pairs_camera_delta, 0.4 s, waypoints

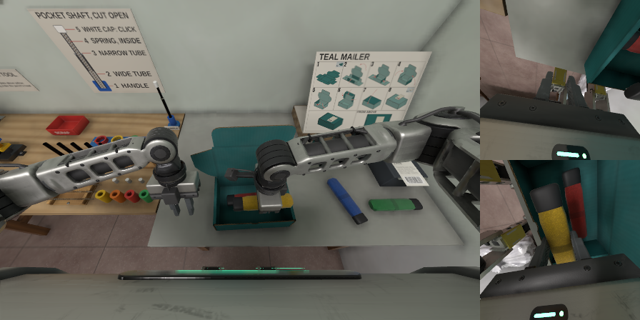R 64 120 462, 0 57 82, -5 -82 57, 40. L -157 141 448, 2 82 57, 100 -4 3, 28. Base. Head 0 55. Camera 1325, 0 -57 -82

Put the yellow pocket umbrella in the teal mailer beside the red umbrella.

R: position x=-19 y=+33 z=+39 rotation rx=-0.1 ry=-0.8 rz=-0.8 grip=-8 | L: position x=+0 y=+0 z=+0 | head pan=-0.1 tilt=-0.1
